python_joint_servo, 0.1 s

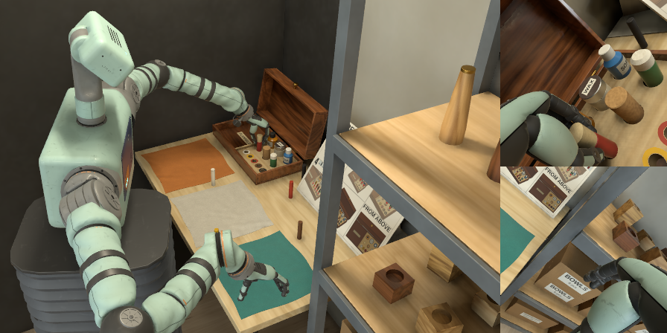R joints 34 81 -44 135 63 -73 81, 400 -258 202, 0 0 -100, 99 17 0, 81, tips 13 -10 103, 18 89 104, 3 90 105. L joints 20 77 -40 70 93 -30 10, 461 581 72, 0 -1 -100, -99 -14 0, 11, tips 13 -24 104, 19 -49 106, 4 -45 106. Torso joints 298. Base. Camera 313 -1149 1218, 5 81 -59, 100 -6 0
right.servo_j([0.595, 1.408, -0.766, 2.357, 1.104, -1.279, 1.417])
right.gripper.move(0.081)
right.move_thumb(0.013, -0.010, 0.103)
right.move_index(0.018, 0.089, 0.104)
right.move_middle(0.003, 0.090, 0.105)
left.servo_j([0.349, 1.337, -0.692, 1.227, 1.616, -0.530, 0.174])
left.gripper.move(0.011)
left.move_thumb(0.013, -0.024, 0.104)
left.move_index(0.019, -0.049, 0.106)
left.move_middle(0.004, -0.045, 0.106)
torso.move(0.298)
base.move(0.000, 0.000, 0.000)

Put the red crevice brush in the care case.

left.servo_j([0.349, 1.324, -0.692, 1.213, 1.616, -0.525, 0.161])
left.gripper.move(0.000)
left.move_thumb(0.015, -0.034, 0.101)
left.move_index(0.017, -0.039, 0.102)
left.move_middle(0.004, -0.044, 0.105)
